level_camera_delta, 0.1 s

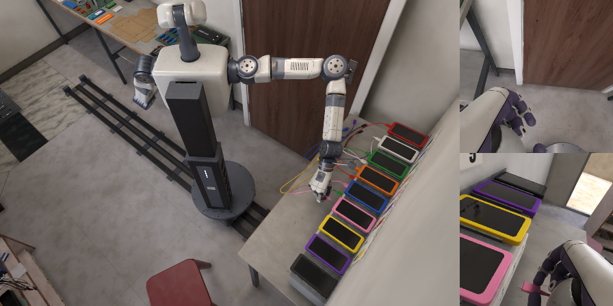R 288 1185 510, 24 94 -26, -69 -2 -72, 3, tips 17 32 106, 19 55 108, 7 45 65, -10 43 57, -22 41 52. L -258 1158 1276, 37 74 -56, -31 -46 -83, 14, tips 17 -26 106, 17 -67 108, 7 -43 74, -10 -40 66, -21 -39 60. Base. Camera 2104, -9 84 54, 99 10 0

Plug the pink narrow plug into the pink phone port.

R510500491498501499497t500501499i500496498m500500500r500500500l500500500 L500500500500500500501t500501501i500500500m500500500r500500500l501500499 B500500500
